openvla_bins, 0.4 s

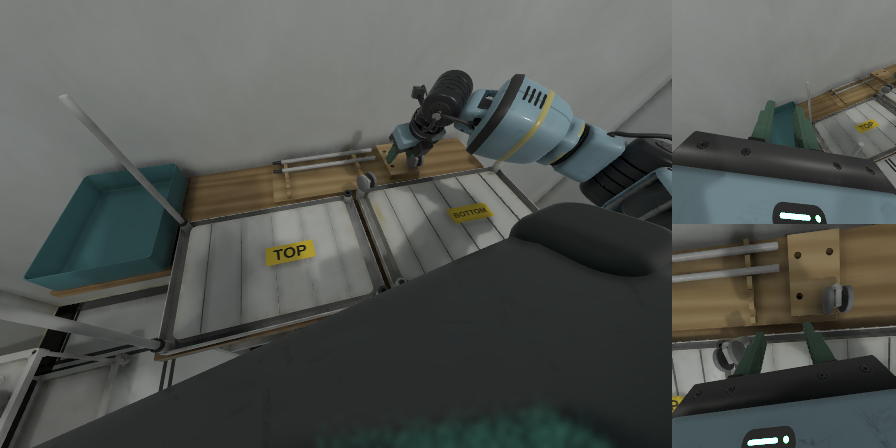R 175 -187 614, -14 21 97, 93 -30 20, 52. L -494 -58 0, 0 -57 82, 89 38 26, 26. Base. Head -23 54. Camera 523, 0 -58 -81

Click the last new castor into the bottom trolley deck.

185 110 163 136 138 152 120 128 128 128 128 128 128 60 128 128 128 128 128
